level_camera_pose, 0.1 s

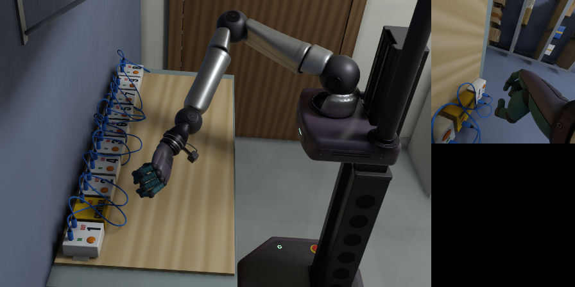R -142 961 1030, -85 44 -29, 33 0 -95, 11, tips 18 28 106, 18 66 108, 6 43 74, -10 40 66, -22 39 60. Base. Camera 1111, 5 61 79, 100 -7 0
R464740507415544471533500405011t500500500i500500500m500500500r500500500l500500500 B500500500

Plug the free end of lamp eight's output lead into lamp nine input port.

R464740508415544471533500406011t500499500 B500520500
